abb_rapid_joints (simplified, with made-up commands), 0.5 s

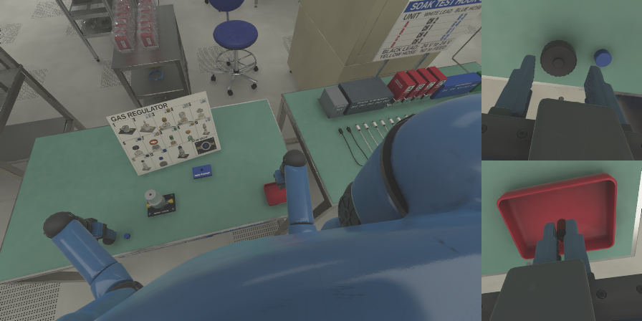R joints 24 -11 105 0 -94 -14, 342 -329 71, 0 0 -100, -17 -99 0, 11. L joints 30 6 86 0 -92 -42, 420 411 65, 0 -1 -100, -20 -98 1, 57. Torso joints 828. Base. Camera 91 -24 916, 45 -19 -87, -39 -92 0
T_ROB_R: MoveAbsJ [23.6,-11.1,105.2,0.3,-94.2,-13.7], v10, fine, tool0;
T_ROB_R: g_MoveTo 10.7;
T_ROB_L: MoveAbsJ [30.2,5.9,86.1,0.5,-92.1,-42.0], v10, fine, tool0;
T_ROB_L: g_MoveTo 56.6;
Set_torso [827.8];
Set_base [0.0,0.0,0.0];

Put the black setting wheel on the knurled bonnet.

T_ROB_R: MoveAbsJ [23.6,-11.1,105.2,0.2,-94.2,-13.7], v10, fine, tool0;
T_ROB_R: g_MoveTo 0.0;
T_ROB_L: MoveAbsJ [30.4,6.0,85.0,0.2,-90.9,-40.6], v20, fine, tool0;
Set_base [0.0,-0.1,0.0];
